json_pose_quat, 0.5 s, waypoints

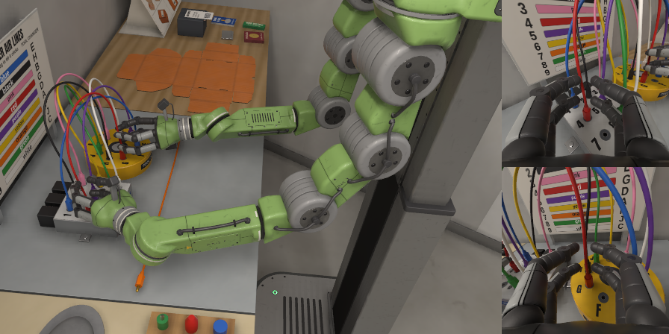R 628 -59 115, 97 18 -16, 16 -98 -9, 15, tips 19 -16 146, 18 15 146, -18 17 146, -18 -16 146. L 653 144 114, 76 -63 -15, -65 -75 -11, 13, tips 18 15 146, 18 -14 146, -18 -16 147, -18 16 146. Base. Camera 306 866 839, -2 -76 -64, -99 -5 9
{"right": {"position": [0.628, -0.059, 0.115], "rotation": [0.087, -0.760, -0.033, -0.643], "gripper": 0.015, "thumb": [0.019, -0.016, 0.146], "index": [0.018, 0.015, 0.146], "middle": [-0.018, 0.017, 0.146], "ring": [-0.018, -0.016, 0.146]}, "left": {"position": [0.653, 0.144, 0.114], "rotation": [0.186, 0.698, -0.299, 0.623], "gripper": 0.013, "thumb": [0.018, 0.015, 0.146], "index": [0.018, -0.014, 0.146], "middle": [-0.018, -0.016, 0.147], "ring": [-0.018, 0.016, 0.146]}, "base": [0.000, 0.000, 0.000]}

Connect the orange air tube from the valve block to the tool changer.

{"right": {"position": [0.535, -0.101, 0.124], "rotation": [0.067, -0.825, -0.274, -0.489], "gripper": 0.014, "thumb": [0.019, -0.015, 0.146], "index": [0.018, 0.016, 0.147], "middle": [-0.018, 0.015, 0.146], "ring": [-0.018, -0.015, 0.146]}, "left": {"position": [0.576, 0.200, 0.125], "rotation": [0.137, 0.747, -0.453, 0.468], "thumb": [0.018, 0.014, 0.147], "index": [0.018, -0.014, 0.147], "middle": [-0.018, -0.015, 0.146], "ring": [-0.018, 0.015, 0.146]}}
